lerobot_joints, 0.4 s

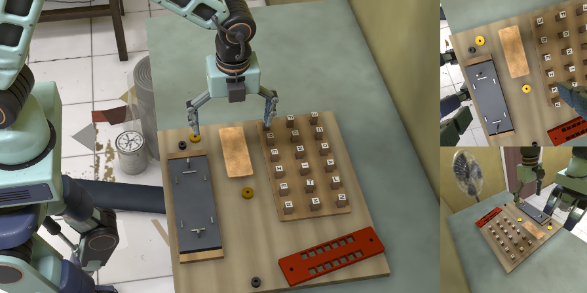R joints 18 20 19 113 -9 49 -85, 464 -16 204, 0 0 -100, 100 0 0, 138. Torso joints 409. Base. Camera 324 -823 1162, 9 62 -78, 99 -15 0
{"j1.pos": 18.2, "j2.pos": 20.1, "j3.pos": 19.0, "j4.pos": 112.7, "j5.pos": -8.7, "j6.pos": 48.5, "j7.pos": -84.7, "grip.pos": 100, "t1.pos": 408.8, "forward.pos": 0.0, "left.pos": 0.0, "turn_left.pos": 0.0}

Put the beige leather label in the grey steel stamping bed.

{"j1.pos": 13.6, "j2.pos": 24.2, "j3.pos": 18.8, "j4.pos": 111.9, "j5.pos": -10.8, "j6.pos": 45.6, "j7.pos": -79.0, "grip.pos": 71, "t1.pos": 408.8, "forward.pos": -0.1, "left.pos": 0.0, "turn_left.pos": 0.0}
